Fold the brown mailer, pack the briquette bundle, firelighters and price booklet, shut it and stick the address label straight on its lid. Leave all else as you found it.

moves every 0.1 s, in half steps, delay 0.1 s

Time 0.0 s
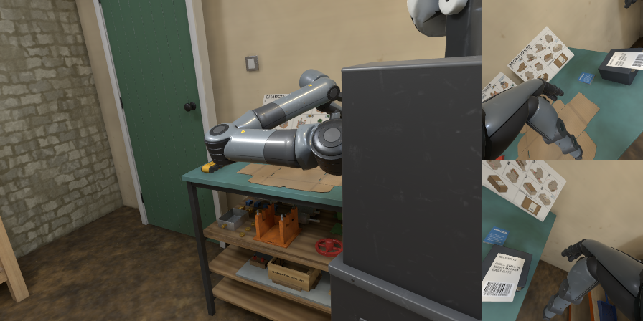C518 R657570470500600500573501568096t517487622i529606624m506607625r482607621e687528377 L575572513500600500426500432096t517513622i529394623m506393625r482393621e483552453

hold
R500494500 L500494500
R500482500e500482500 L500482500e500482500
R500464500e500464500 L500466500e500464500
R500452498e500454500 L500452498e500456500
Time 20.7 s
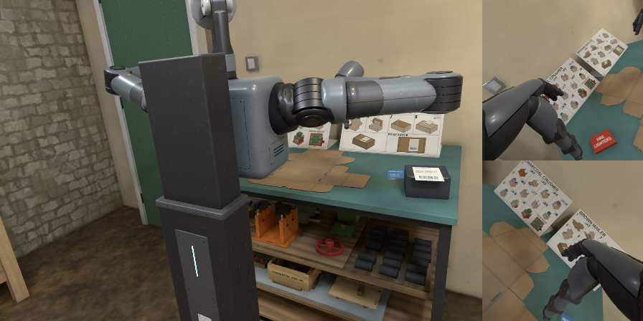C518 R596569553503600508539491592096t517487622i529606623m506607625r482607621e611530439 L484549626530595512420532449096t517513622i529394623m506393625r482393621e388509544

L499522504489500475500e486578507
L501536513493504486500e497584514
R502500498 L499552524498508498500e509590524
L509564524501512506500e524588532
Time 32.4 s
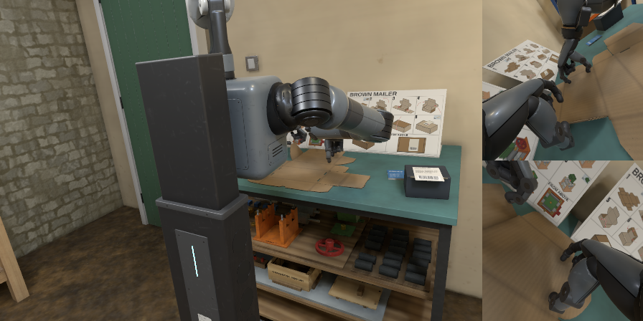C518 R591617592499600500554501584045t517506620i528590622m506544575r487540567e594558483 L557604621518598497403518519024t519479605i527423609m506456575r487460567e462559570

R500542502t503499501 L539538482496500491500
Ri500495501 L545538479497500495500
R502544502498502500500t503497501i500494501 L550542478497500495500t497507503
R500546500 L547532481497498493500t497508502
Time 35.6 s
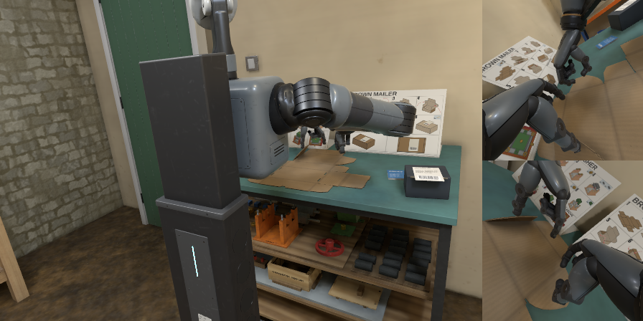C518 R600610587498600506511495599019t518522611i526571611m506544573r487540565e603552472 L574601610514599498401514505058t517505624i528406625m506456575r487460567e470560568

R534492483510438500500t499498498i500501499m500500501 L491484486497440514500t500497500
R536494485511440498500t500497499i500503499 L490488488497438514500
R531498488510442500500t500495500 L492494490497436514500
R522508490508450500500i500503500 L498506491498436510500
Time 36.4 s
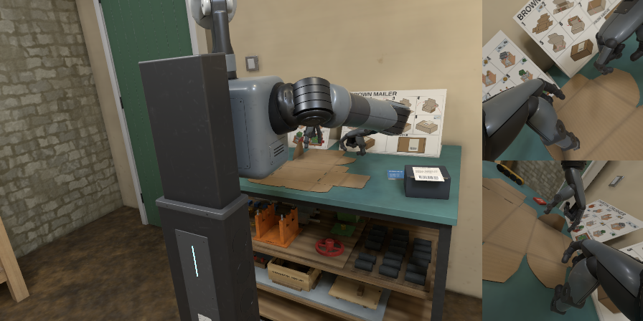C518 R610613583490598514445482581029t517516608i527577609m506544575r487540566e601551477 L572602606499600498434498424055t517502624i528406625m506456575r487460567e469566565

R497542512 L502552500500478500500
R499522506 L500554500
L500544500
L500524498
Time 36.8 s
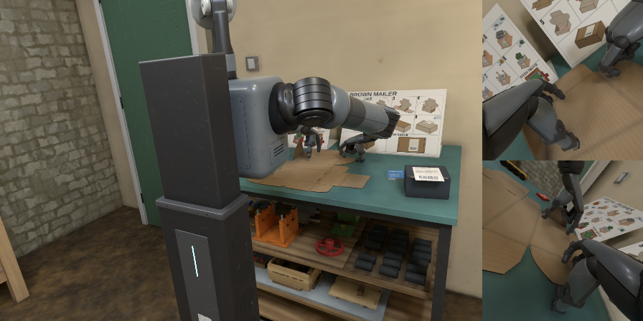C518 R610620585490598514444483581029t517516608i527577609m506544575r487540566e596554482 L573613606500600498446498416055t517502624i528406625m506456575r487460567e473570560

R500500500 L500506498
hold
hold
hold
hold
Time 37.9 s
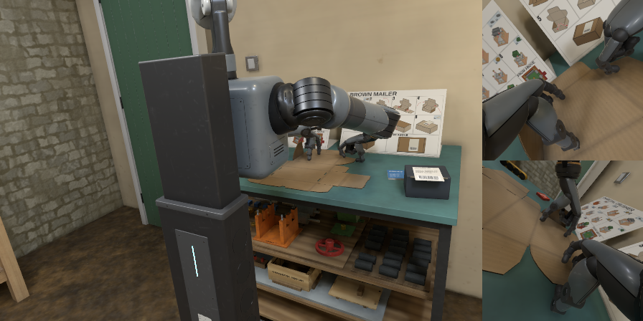C518 R610620585490598514444483581029t517516608i527577609m506544575r487540566e596554482 L573615606500600498445498416055t517502624i528406625m506456575r487460567e473570560

R502490492 L497494495
L498498498
hold
hold
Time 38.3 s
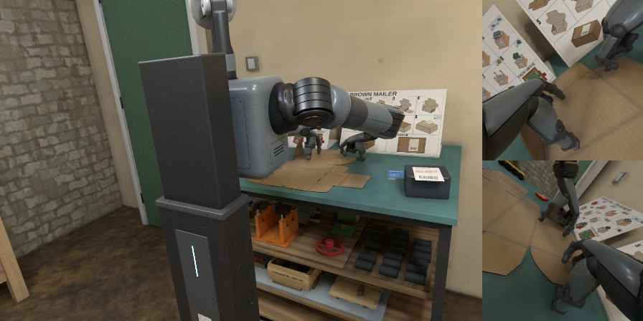C518 R610618584490599514445483582029t517516608i527577609m506544575r487540566e598554480 L572614605499600499444499417055t517502624i528406625m506456575r487460567e472570561

hold
hold
L500506500
L500520502
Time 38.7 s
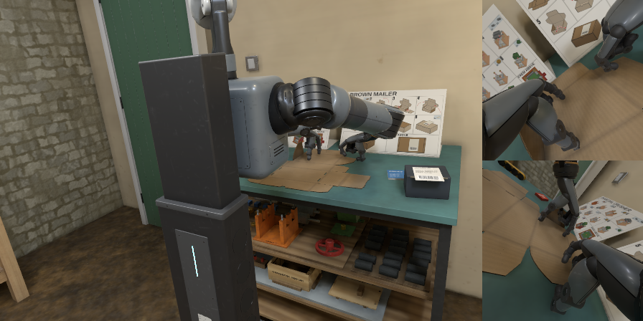C518 R610618584490598514445483582029t517516608i527577609m506544575r487540566e598554480 L573614605499600499444499417055t517502624i528406625m506456575r487460567e472570561

L500528502
L500528500
L500534500
L498538500
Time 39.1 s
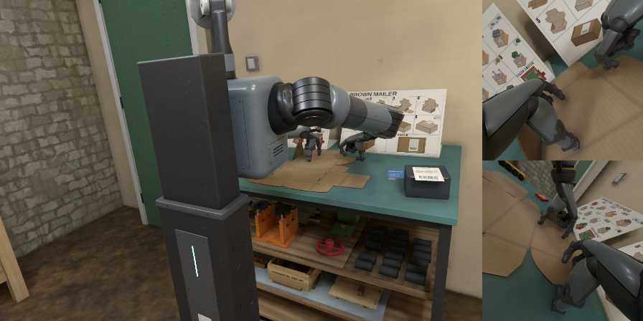C518 R610617584491598515445483582029t517516608i527577609m506544575r487540566e598554480 L573616605501600500444501417054t517502624i528407625m506456575r487460567e472571560

L498540500
Lt500499500i500498500
L498540500499500506500
hold
Lt500498500i500497500
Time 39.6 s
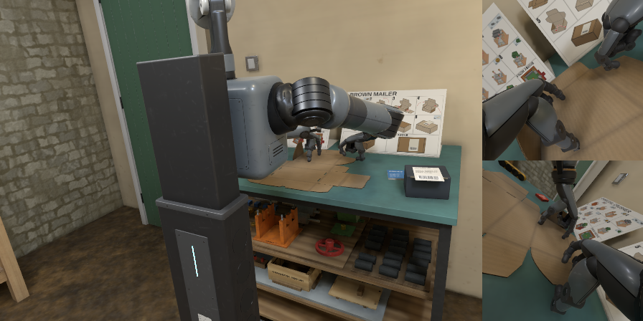C518 R609618584491598515445483582029t517516608i527577609m506544575r487540566e598554480 L573616605501600500444501417055t517503623i528407625m506456575r487460567e472571560

R505508505
R503512505 L496542499i500496500
R503516505
R505518505 L498542500t500497501
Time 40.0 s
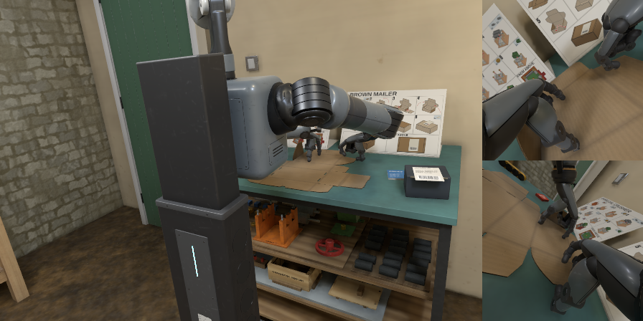C518 R609618584491598515445483582029t517516608i527577609m506544575r487540566e598554480 L573616605501600501444501417055t517503623i528407625m506456575r487460567e472571560

R505518505e499496504
R505516505
R505516505 Li500495499
R503506505
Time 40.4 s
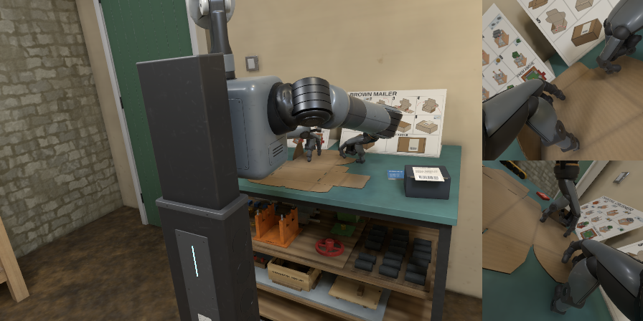C518 R610620583491598515445483582029t517516608i527577609m506544575r487540566e598554481 L573616605501600501444501417055t516502624i528407625m506456575r487460567e472571560

hold
Lt501498500
hold
Lt502497500
Lt502497501
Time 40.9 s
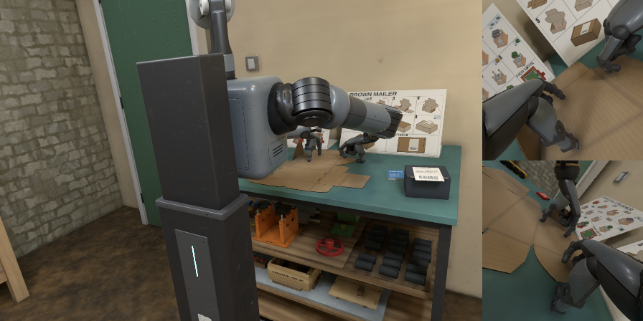C518 R610620583491598515445483582029t517515608i527577609m506544575r487540566e598554481 L573616605501600500444501417055t516502623i528405625m506456575r487460567e473571560

R505508507
R501508513500502502500
R496508518
R492508519 Lt502497501
R490508518 Li500498500
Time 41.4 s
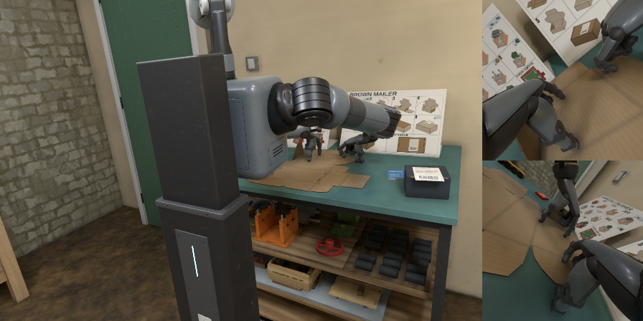C518 R609620585490598515446482582029t517515608i527577609m506544575r487540566e597554482 L573616605501600500444501417055t516502624i528405625m506456575r487460567e473571560

R493508515
R493506513
R495502513 Lt502498500i500499500
R493498513 L498542500t501495501i500505501m500500499r500500499
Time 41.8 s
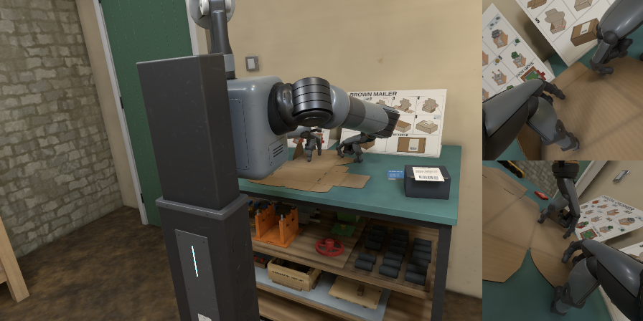C518 R608620586491599514446483582031t517514609i527577609m506544575r487540566e596554482 L573616605500600501444501417055t516502624i528405625m506456575r487460567e473571560

R493490513t501503499 L496542499t501493501i500508501m500500497r500500497
R493482515t501504498
R488474518 L496542499m500500497r500500497
R483470521t501505497 Lt501492501m500500497r500500497
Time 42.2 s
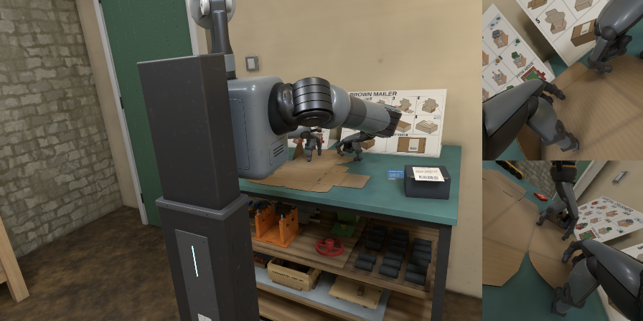C518 R607617586491599514446483582032t517512609i527577609m506544575r487540566e597553482 L573616605501600501444501417055t516503624i528406625m506456573r487460564e472571560

R477470524500498502500
R471470529t501506497 Lm500500497r500500497
R464474533
R462484535t501505498 L496542501m500500497r500500497
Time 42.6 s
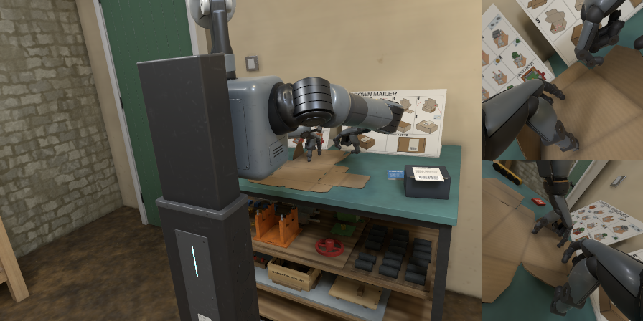C518 R605609588491599514446483582030t517514608i527577609m506544575r487540566e599550481 L573616605501600501444501417055t516502624i528406625m506456569r487460561e473571560

R464496535e493492513
R471502529t500501499e496492511 Lt501494501m500500497r500499498
R503504507t499499500 L496542501i500507501
R537502481500502502500t499497501 L496536501r500498500
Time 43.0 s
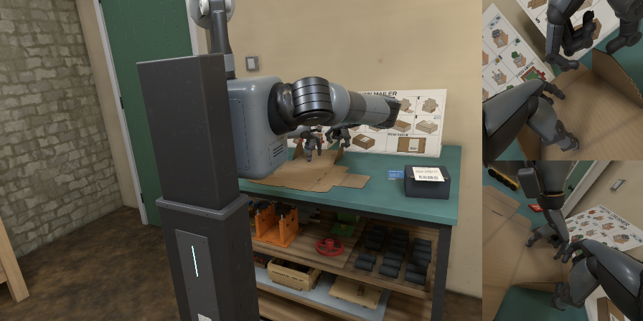C518 R597604593490599514445483582025t519520606i527577609m506544575r487540566e598548484 L573616605501600500444501417055t516502624i528406625m506456566r487460558e472571560

R562500460498504500500t499497501 L496514501
R571498444497504497500t499497501 L495488497
R576500430493506496500 L487466483i499508501
R576496420491506496500e528480447 L478454460t500504499i500496499m500500506r500501505
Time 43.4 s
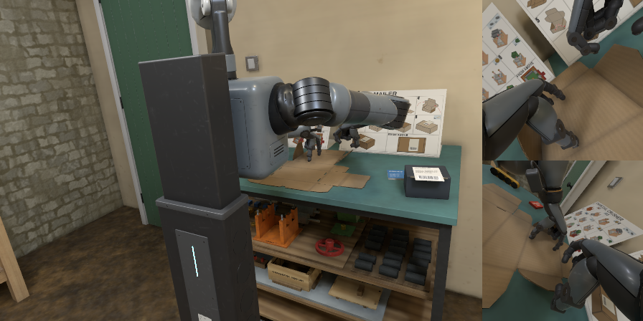C518 R608604586492599513447485583027t518517607i527577609m506544575r487540566e602547477 L573615605499600500444499417049t517498625i528409626m506456565r487458558e472571560

R578496414489506494500 L458466428
R579498417489508494500 L444482400m500500506r500501506
R579502419489508494500 L436492388m500500506r500501505e435538488
R573502426491506494500 L436494386e440534485
